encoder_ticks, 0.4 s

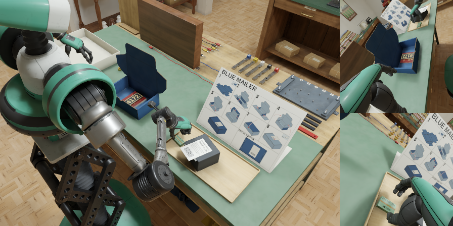R joints 10 53 -44 118 10 -64 64, 397 -206 882, 0 0 -100, 100 -10 0, 48, tips 15 16 125, 24 78 126, 7 79 125, -10 40 66, -21 39 59. L joints 41 123 -74 128 140 -30 -72, 262 392 1041, 0 0 -100, -71 70 0, 96, tips 15 12 123, 24 -106 124, 6 -106 125, -10 -40 66, -22 -39 60. Torso joints 399. Base. Camera -191 -793 1847, 47 52 -71, 74 -67 0
2156,2647,1542,3386,2159,1322,2771,48,15,16,125,24,78,126,7,79,125,-10,40,66,-21,39,59,2509,3445,1208,3507,3636,1712,1225,96,15,12,123,24,-106,124,6,-106,125,-10,-40,66,-22,-39,60,399,0,0,2048

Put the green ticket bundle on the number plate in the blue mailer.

2154,2641,1538,3373,2151,1328,2770,48,15,16,125,24,78,126,7,79,125,-10,40,66,-21,39,59,2509,3446,1207,3507,3636,1712,1224,96,15,12,123,24,-106,124,6,-106,125,-10,-40,67,-21,-39,60,399,0,0,2048
